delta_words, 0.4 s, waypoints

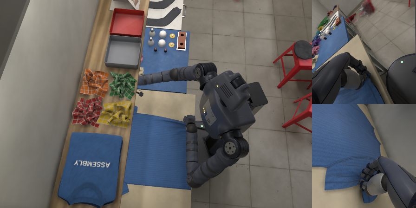R -202 1769 739, -2 100 -3, -62 -4 -79, 2, tips 16 42 121, 21 59 125, 4 59 124, -13 57 121, -28 58 109. L 270 1768 604, 0 100 0, -10 0 -100, 0, tips 13 -50 119, 22 -56 126, 5 -59 126, -13 -51 122, -28 -51 109. Base. Camera 1784, 1 92 39, 100 -1 0

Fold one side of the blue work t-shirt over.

R left 1 up 3 near 1 close 2t501513495i499489497m500494499r500497500l500497500 L up 1 tipaway 0t507473482i497524488m500516493r501500500l500500500
